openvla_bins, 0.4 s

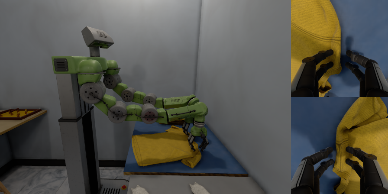R 326 318 924, 1 97 24, -100 0 4, 32, tips 18 -24 147, 18 24 147, -18 24 147, -18 -24 147. L 338 273 1115, 1 97 24, 95 -8 29, 31, tips 18 24 146, 18 -23 147, -18 -24 146, -18 24 146. Base. Camera 563, -1 -97 -24

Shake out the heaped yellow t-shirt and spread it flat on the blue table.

127 127 128 128 128 128 64 128 128 128 128 128 128 128 128 128 128 128 128 128 127 128 128 128 128 63 128 128 128 128 128 128 128 128 128 128 128 128 128 128 128
